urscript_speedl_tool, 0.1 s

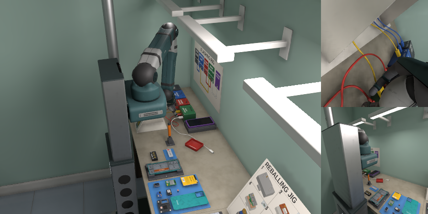R 68 1055 1639, 43 90 -2, -20 12 97, 7, tips 15 31 124, 15 62 125, 7 44 74. Base. Camera 1095, -1 52 85, 100 3 0

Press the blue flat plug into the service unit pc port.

speedl(in_tool([0.000, 0.000, 0.000, 0.00, 0.00, 0.00]), a=5)
rq_move(239)
set_thumb([0.000, 0.026, 0.000])
set_index([0.001, -0.017, -0.001])
set_middle([0.000, 0.000, 0.000])
set_base([0.000, 0.000, 0.00])
